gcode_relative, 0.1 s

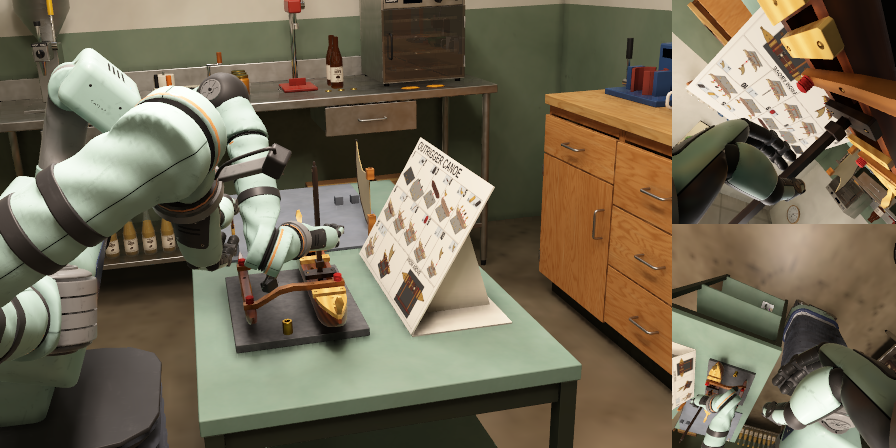R 339 -386 381, 34 93 -15, -28 -5 -96, 20, tips 13 23 105, 20 56 106, 5 56 105. L 518 161 171, 7 99 -11, -100 8 6, 19, tips 12 -23 105, 20 -55 105, 5 -55 105. Base. Camera 318 -1127 626, 17 93 -32, 98 -19 -5

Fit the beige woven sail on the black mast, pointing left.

T2 G91 G1 X0.0 Y0.0 Z0.0 A0.0 B0.0 C0.0 S19.9
